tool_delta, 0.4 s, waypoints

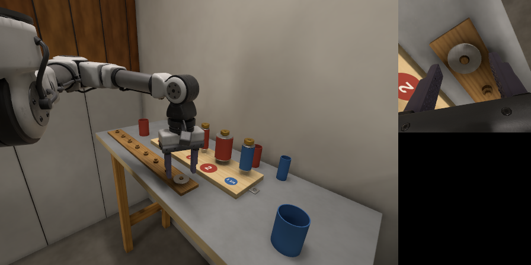R -38 280 439, 0 100 0, -92 0 -40, 60. Base. Camera 327, 2 35 94, 100 -4 0

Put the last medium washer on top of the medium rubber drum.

R500500516500500500500
